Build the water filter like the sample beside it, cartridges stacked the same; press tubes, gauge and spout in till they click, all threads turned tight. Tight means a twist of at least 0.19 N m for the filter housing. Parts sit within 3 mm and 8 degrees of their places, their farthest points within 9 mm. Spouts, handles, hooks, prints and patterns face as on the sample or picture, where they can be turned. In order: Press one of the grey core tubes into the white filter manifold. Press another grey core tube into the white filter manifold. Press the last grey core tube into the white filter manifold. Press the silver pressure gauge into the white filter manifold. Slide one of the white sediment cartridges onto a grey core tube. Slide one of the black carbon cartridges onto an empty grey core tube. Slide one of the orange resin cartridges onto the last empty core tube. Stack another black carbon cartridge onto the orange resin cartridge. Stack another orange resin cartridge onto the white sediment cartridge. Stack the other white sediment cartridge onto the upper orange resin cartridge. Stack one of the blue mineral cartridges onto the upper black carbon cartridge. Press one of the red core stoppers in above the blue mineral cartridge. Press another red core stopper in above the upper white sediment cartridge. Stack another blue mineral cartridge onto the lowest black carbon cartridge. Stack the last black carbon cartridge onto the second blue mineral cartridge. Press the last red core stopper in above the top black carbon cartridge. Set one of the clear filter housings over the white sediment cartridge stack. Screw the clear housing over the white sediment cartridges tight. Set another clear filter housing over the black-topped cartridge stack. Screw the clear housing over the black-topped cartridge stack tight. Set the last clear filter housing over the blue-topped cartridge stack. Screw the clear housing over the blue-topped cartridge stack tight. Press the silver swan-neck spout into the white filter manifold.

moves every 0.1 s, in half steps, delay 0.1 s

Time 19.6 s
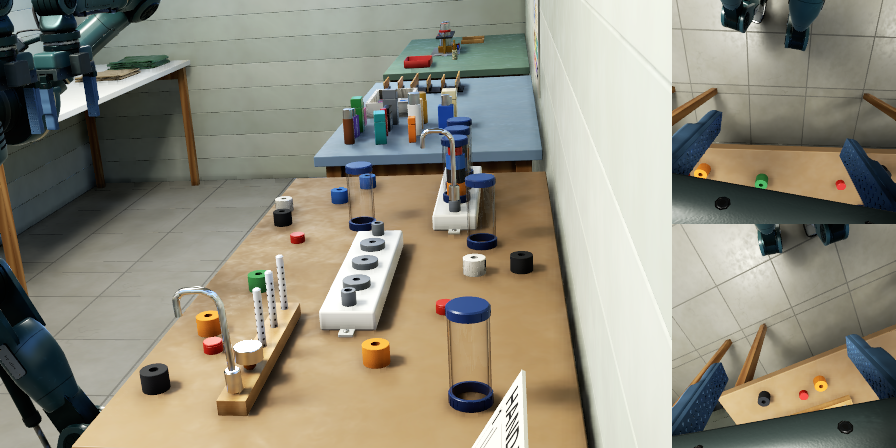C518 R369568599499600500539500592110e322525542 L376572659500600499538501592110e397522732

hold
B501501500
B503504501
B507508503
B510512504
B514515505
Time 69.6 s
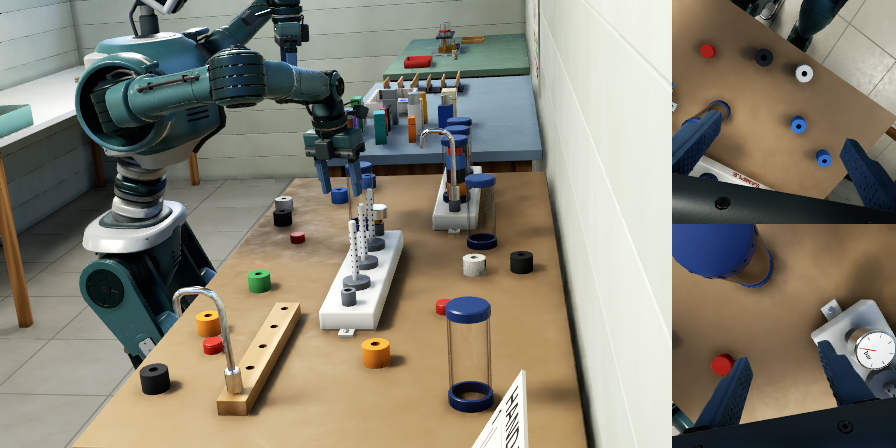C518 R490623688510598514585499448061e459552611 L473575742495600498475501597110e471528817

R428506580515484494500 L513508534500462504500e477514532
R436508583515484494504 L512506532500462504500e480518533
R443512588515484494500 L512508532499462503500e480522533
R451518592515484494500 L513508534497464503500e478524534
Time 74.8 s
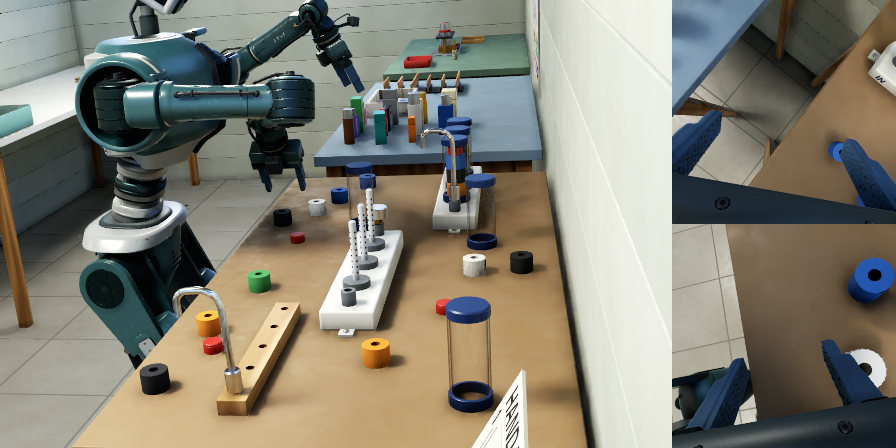C518 R468636747510587549598500480068e476568649 L510592824541591511525500403110e428579847

R575500463
R564498467
R545498478
R524500490
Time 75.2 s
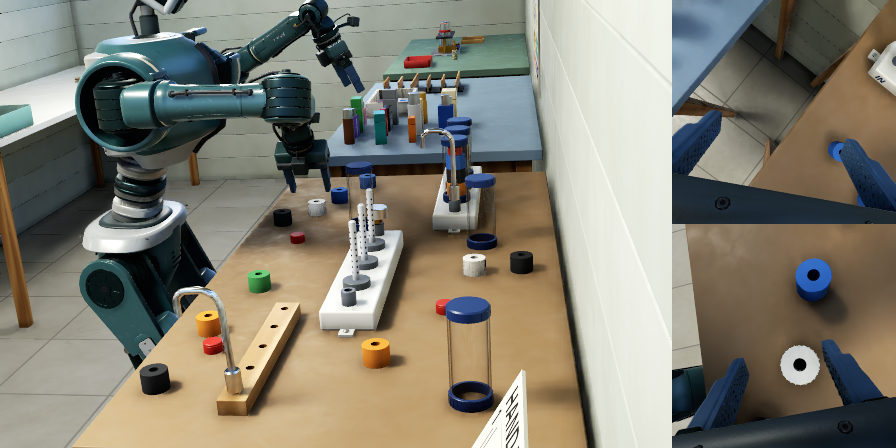C518 R482635740510587549598500480068e475567641 L510592824541591511525500403110e428580847

R507500497
hold
hold
R500528500500500500488
R500554500500500500486e501530506
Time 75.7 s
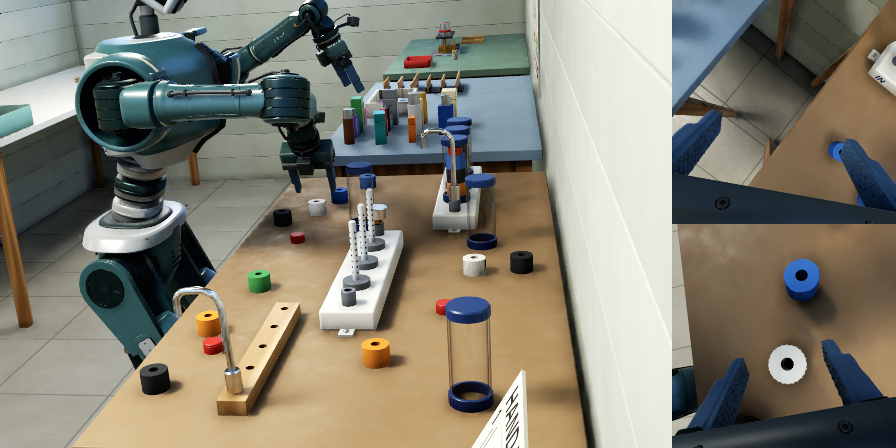C518 R482638740510587549598500480068e475568641 L510592824541591511525500403110e428579847

R498554501e501528506
R498540501e500522504
R500522500e500514504
hold
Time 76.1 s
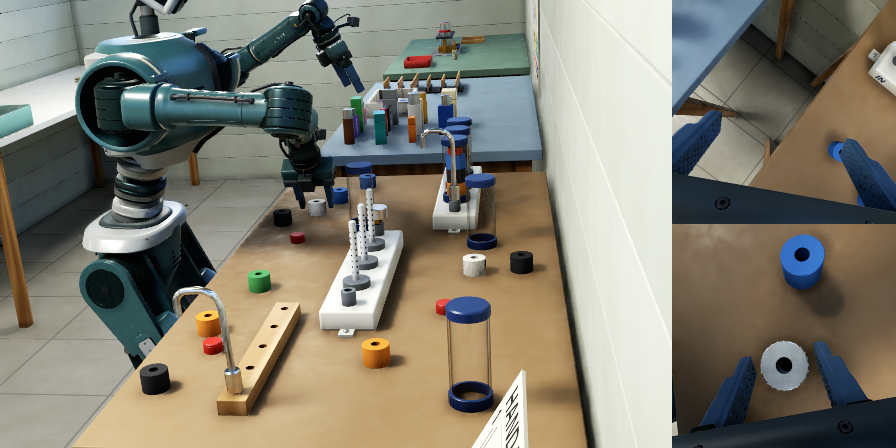C518 R482647740510587549598500480054e475573642 L510592824541591511525500403110e428579847

hold
R500500500500500500478
hold
hold
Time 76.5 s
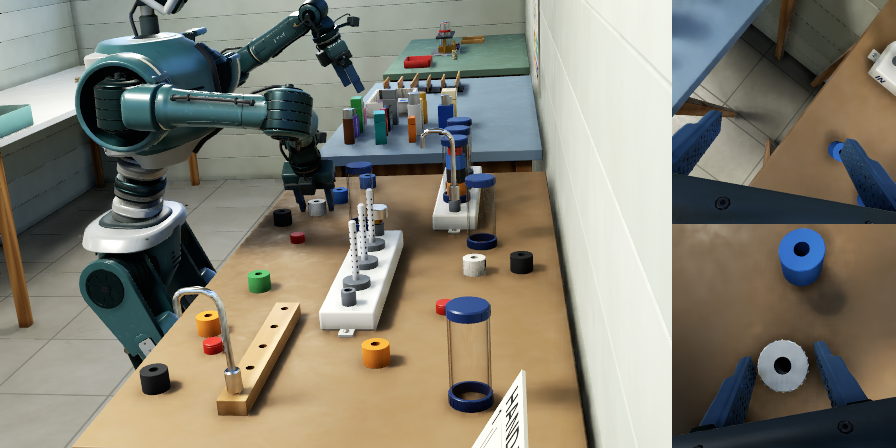C518 R482647740510587549598500480048e475573642 L510592824541591511525500403110e428580847

hold
hold
hold
hold
R500500500500500500490
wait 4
R499474494500504500500
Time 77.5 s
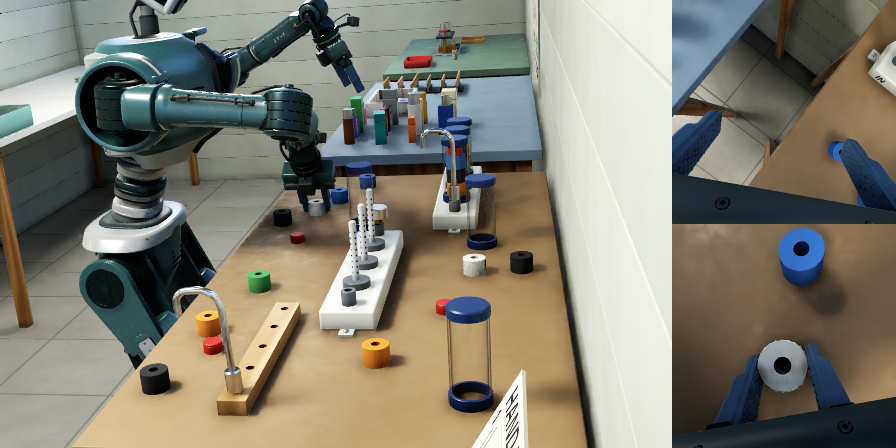C518 R482647740510587549598500480039e475573642 L510592824541591511525500403110e428580847

R499448483500508500500
R499438459500518500500
R499440437500530500500
R498440426500536500500e476462434
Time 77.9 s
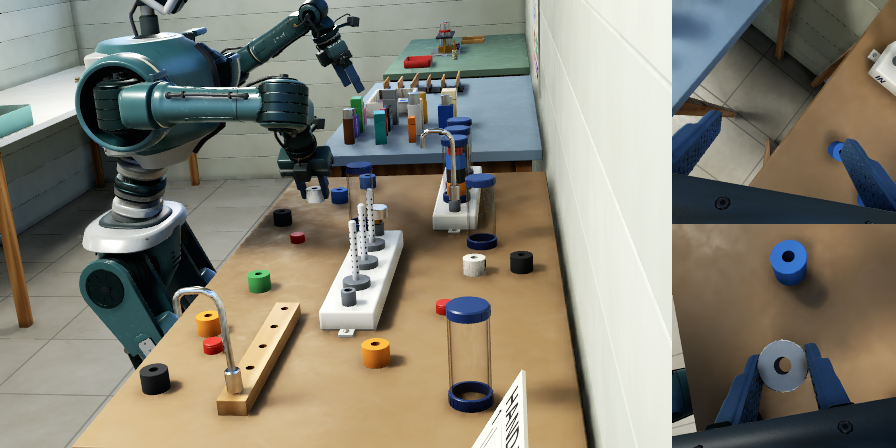C518 R481633729519586547593500463039e473566633 L510592824541591511525500403110e428580847

R497440425500536500500e471458434
R496442425500534500500e466460438
R497444425500536500500
R497444425499536503500
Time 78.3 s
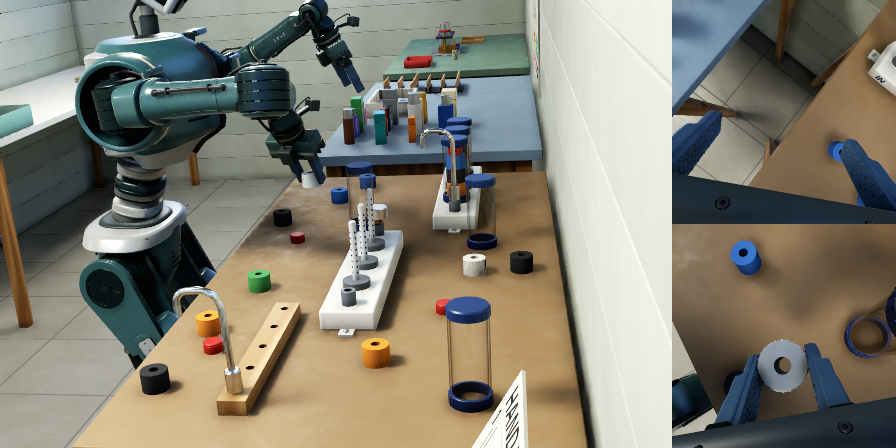C518 R481622715529586541582500442039e465558618 L510592824541591511525500403110e428580847

R499444424499536503500
R505450421500536500500
R511458421500536500500e448470451
R519464419498536501500
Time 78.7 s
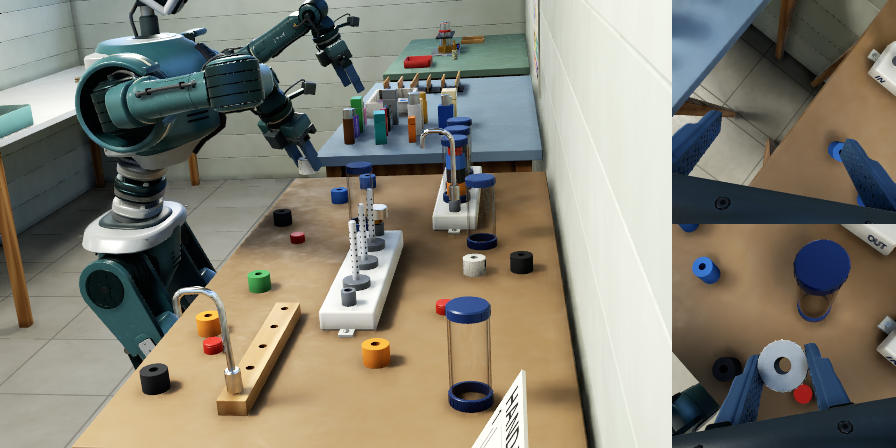C518 R482610695540586531560500420039e454552606 L510592824541591511525500403110e428580847

R526474419498536501500
R534484417500536500500
R539490415500536500500
R545494414500536500500
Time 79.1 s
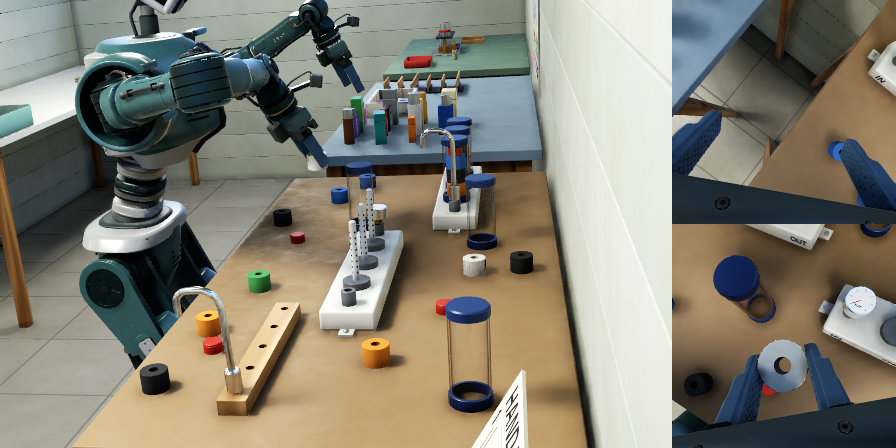C518 R489606679546587520540500408039e443551596 L510592824541591511525500403110e428579847

R547498414500536500500e460506474
R547500414500536500500e464504479
R544500417500534500500e471506484
R536500434500526500500e480506489
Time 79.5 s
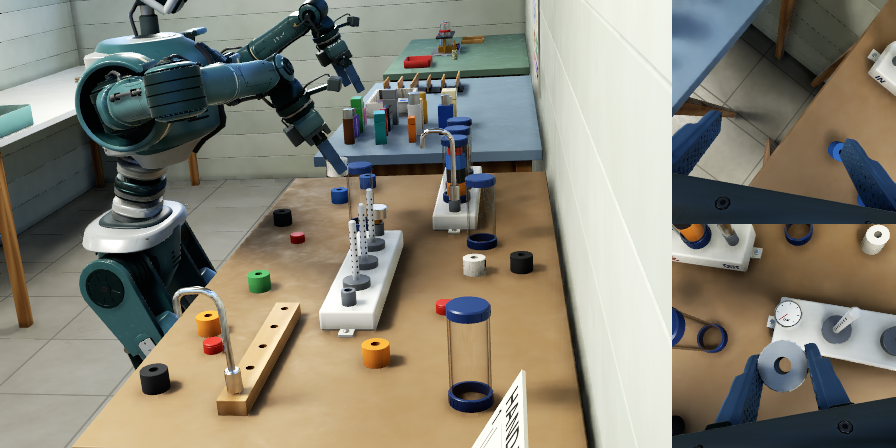C518 R499606661549587508514501401039e435553591 L510592824541591511525500403110e428580847

R526500454499518498500
R514500477499510498500
hold
hold
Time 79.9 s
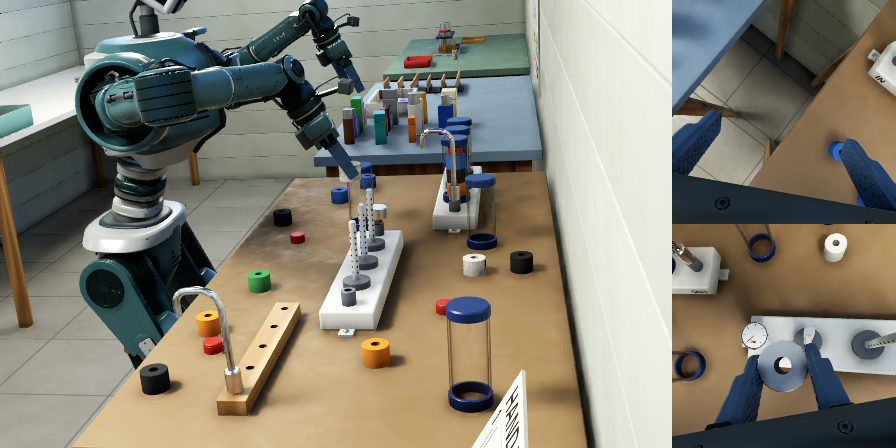C518 R502606654550586503505500400039e433553590 L510592824541591511525500403110e428579847

R498498501
R501498497
R516498486
R532500473
R536504469
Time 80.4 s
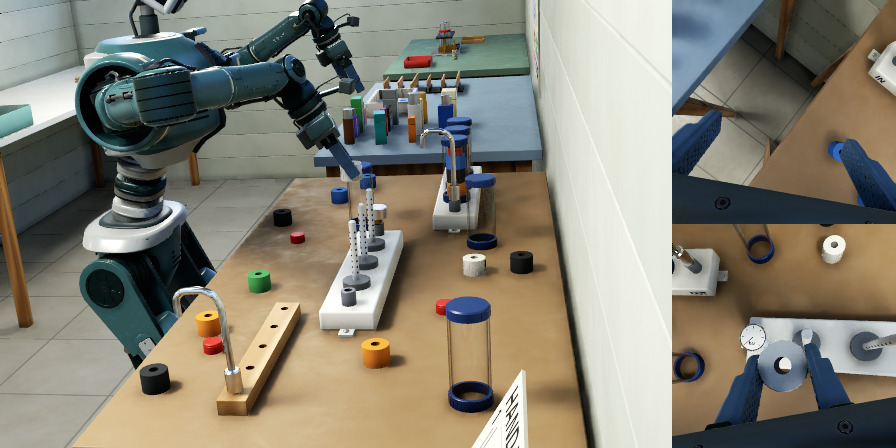C518 R504606652550587503506500400039e432554590 L510592824541591511525500403110e428579847

R532508473
R518516486
R507524495
R500534500
